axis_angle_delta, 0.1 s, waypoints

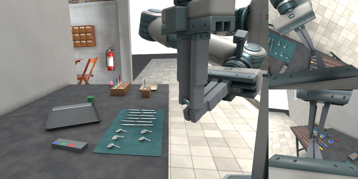R 732 -1 182, 95 0 -30, 0 -100 0, 2. L 740 -1 211, 0 0 -100, 29 96 0, 20. Camera 1046 198 322, -63 -74 -24, -75 66 -4

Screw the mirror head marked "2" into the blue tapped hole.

right position: 0.0 0.0 0.0; rotation: 0.26 -0.51 -0.82 0.1; gripper: 1.4
left position: 0.0 0.0 0.1; rotation: 0.22 -0.82 -0.52 0.2; gripper: 0.0
